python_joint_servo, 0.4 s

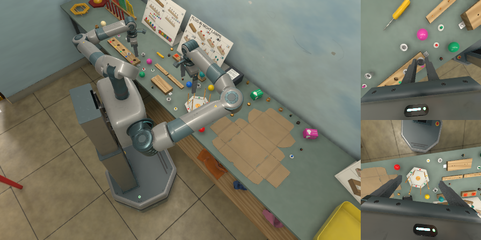R joints 107 9 -79 108 -70 97 -78, 438 61 297, 0 0 -100, 0 100 0, 128. L joints 118 112 -110 119 85 -100 -7, 296 633 97, 0 -2 -100, -26 -97 1, 28. Torso joints 638. Base. Camera -2 -732 1364, 23 47 -85, 90 -43 1
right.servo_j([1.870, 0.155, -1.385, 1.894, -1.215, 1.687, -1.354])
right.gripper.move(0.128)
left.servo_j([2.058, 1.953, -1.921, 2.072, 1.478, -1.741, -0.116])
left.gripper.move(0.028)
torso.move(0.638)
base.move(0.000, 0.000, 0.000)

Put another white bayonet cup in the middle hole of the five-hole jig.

left.servo_j([1.982, 2.010, -1.816, 1.790, 1.429, -1.728, -0.507])
left.gripper.move(0.018)
